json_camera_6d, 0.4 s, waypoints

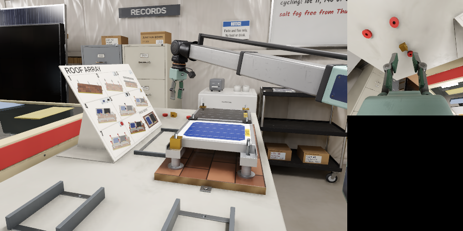R 14 -95 1181, -8 95 31, -74 15 -66, 36. Base. Camera 1157, 0 -98 -22
{"arm": {"position": [0.014, -0.095, 1.181], "rotation": [0.672, 0.280, -0.685, -0.736, 0.152, -0.660], "gripper": 0.036}, "base": [0.000, 0.000, 0.000]}

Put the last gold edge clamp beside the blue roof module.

{"arm": {"position": [0.001, -0.058, 1.192], "rotation": [0.007, 0.496, -0.868, -1.000, 0.004, -0.006], "gripper": 0.036}, "base": [0.000, 0.000, 0.000]}
